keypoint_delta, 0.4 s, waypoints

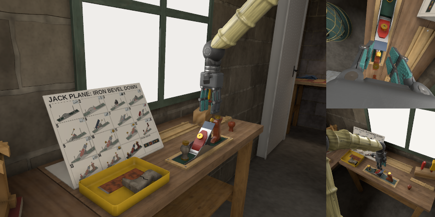R 201 245 964, 1 100 0, -71 0 70, 43. Base. Camera 426, 1 26 97, 100 -3 0

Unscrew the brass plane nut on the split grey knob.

R399541381491499491507499505 B500500500
